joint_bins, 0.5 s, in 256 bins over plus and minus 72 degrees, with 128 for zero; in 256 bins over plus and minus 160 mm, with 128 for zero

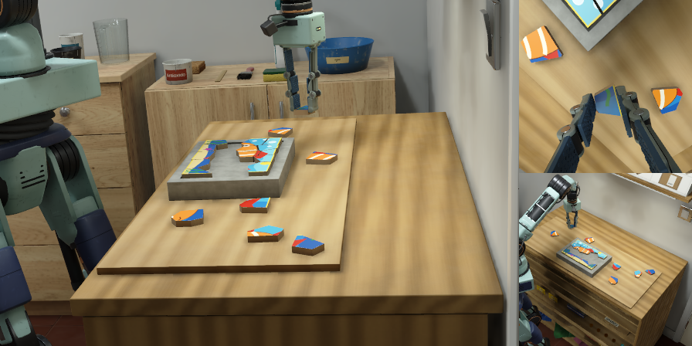R joints -21 54 35 80 -34 56 -31, 467 396 111, 1 1 -100, -100 -7 -1, 31. Torso joints 414. Base. Camera 1510 -1037 491, -61 74 -29, 78 62 -7

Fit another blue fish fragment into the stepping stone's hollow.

137 100 113 176 143 99 197 1 128 128 128 128
